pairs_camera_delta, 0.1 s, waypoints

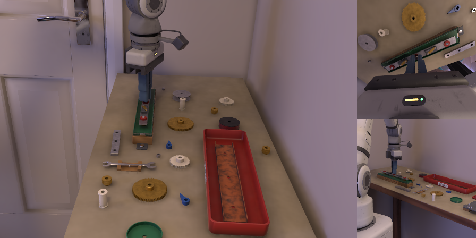R -80 -58 925, -5 88 47, -34 43 -84, 7. Base. Camera 444, 5 -88 -47

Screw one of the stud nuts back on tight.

position x=+0 y=-1 z=+0 rotation rx=-2.1 ry=+38.7 rz=+20.4 grip=-7 | base forward=+0 left=+0 turn_left=+0.0
